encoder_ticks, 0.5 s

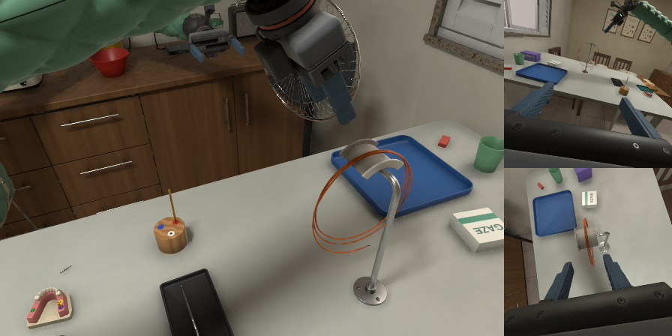R joints -33 129 48 84 -66 71 14, 860 -468 1231, 48 9 -87, 17 -99 0, 50. L joints 108 59 -106 104 5 34 -88, 809 163 1076, 21 -97 -7, -98 -21 1, 110. Torso joints 475. Camera 687 -840 1438, 15 78 -61, 98 -22 -3
1672,3511,2597,3008,1301,2857,2205,50,3277,2715,846,3230,2109,2433,1043,110,475

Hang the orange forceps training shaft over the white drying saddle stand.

done
